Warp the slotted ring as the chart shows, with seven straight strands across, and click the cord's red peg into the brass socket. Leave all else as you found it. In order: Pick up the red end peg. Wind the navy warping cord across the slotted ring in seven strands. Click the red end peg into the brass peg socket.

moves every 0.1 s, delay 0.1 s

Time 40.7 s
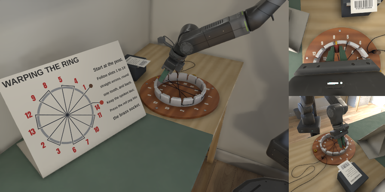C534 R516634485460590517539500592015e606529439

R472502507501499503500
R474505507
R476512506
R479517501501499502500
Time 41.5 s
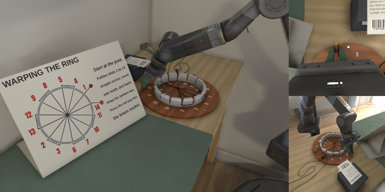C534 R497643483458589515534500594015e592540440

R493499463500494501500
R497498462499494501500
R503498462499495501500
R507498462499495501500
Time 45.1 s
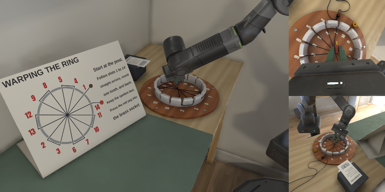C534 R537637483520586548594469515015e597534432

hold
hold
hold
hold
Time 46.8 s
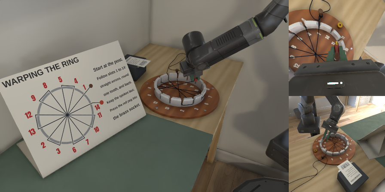C534 R557634487520587546594470517015e612525433

R529498506
R530499506499501499500
R529499506499501500500
R529499506
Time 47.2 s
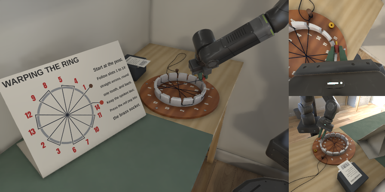C534 R565634489517588545595473516015e619522434

R529502505500500500500
R528509504499500503500
R525515504498499506500
R520517506498496506500
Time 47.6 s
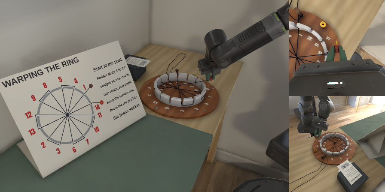C534 R573637490511590543596480518015e625520434

R515517508499492505500
R511514510499487503500
R507510511499484502500
R506506514500483501500
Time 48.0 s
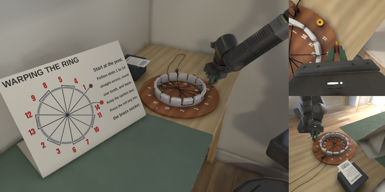C534 R576642493499591542594487531015e626519436

R505503516500482501500
R504501517500482500500
R504500518501482500500
R503499519501482500500
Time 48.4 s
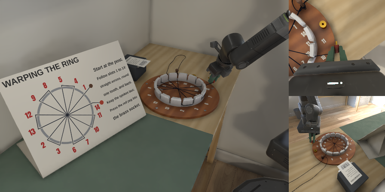C534 R577644500487591540583488554015e628519440

R502499519501482500500
R501499519501482499500
R500500519501482499500
R498499519501482500500
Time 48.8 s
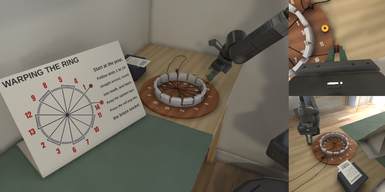C534 R576644506476591535566489574015e630519444

R497499519501482500500
R493499521501483499500
R490499523502483499500
R486499522503482500500
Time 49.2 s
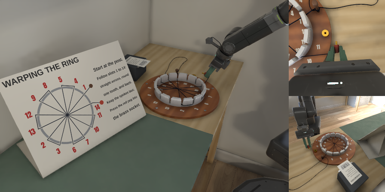C534 R573644513468590528545489589015e629521448

R484498520503482501500
R482497518503482501500
R483497515502482500500
R484496510502486500500
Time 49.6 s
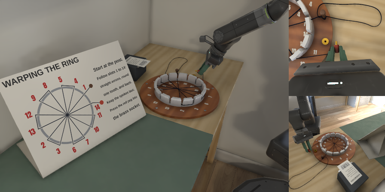C534 R566643519461590520521487597015e626523454

R486494505501491501500
R488489496498500501500
R490484488495509501500
R492482480493514502500
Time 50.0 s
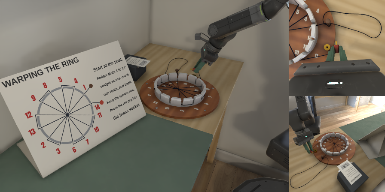C534 R560640519459590515514490598015e625524456

R495485473492515502500
R497489470491515502500
R497493469491515503500
R495495470492515503500
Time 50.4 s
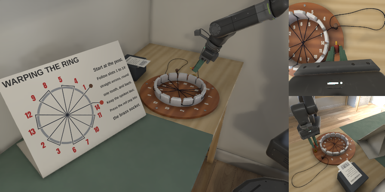C534 R558635508460590514536502593015e628521448

R491497471492515504500
R486499474492514505500
R482501476492514505500
R480504478493515505500
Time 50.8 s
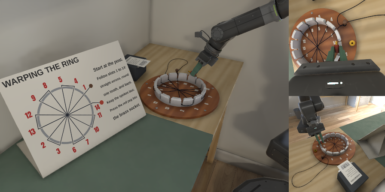C534 R553634496457589512555515582015e629519442

R479506480493515506500
R481505483494513506500
R483502486496511505500
R487500489497509504500
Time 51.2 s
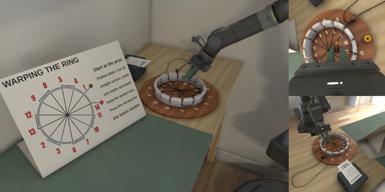C534 R544637488453587514569526568015e625520440

R490499491498507504500
R494499495499504503500
hold
hold
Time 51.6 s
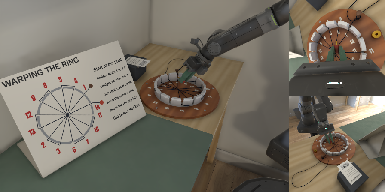C534 R540637485451586516573531561015e623521438

hold
hold
R499499498
R496499496
R494499495
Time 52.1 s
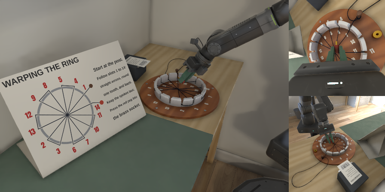C534 R540637485451586516573531561015e623521438

R493499494
R493498493
R492498493
R491498493
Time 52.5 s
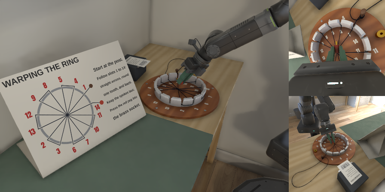C534 R538637483451586516573530561015e621521438

R491498493
R491497492
R491497492499500502500
R491497492
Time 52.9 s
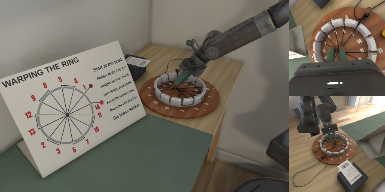C534 R535637481451586516574530561015e620522437

R490497493
R490497492
R490498492
R490497492
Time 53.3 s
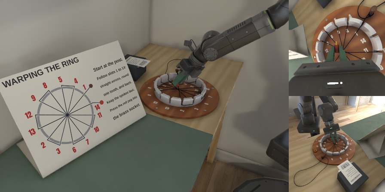C534 R532637479451586516574531560015e619522436

R490497492499500502500
R489497491
R489497491
R488496491
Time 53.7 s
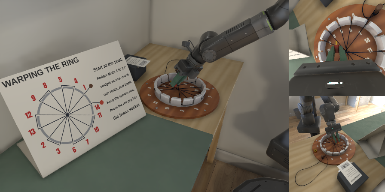C534 R530637477451586516574531560015e618523435

R488496491
R489496491
R489496490
R488496490
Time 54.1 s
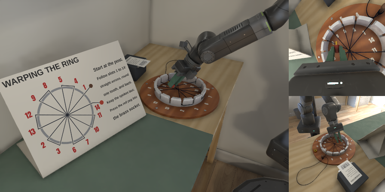C534 R527636475451586516574531560015e616523435

R488496491
R488495491
R488495491
R487495490
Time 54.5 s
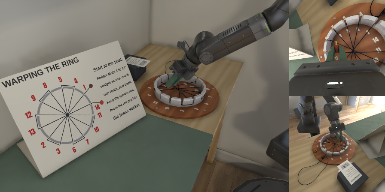C534 R525636473452586516574530560015e615524434

R487495489500500503500
R486495489
R485495489
R485495488
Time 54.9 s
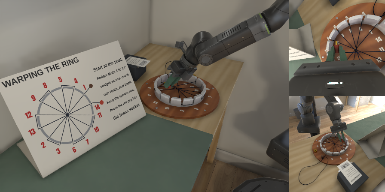C534 R523635472452586517574529560015e614524433

R485494488
R484494487
R484496488
R484496488
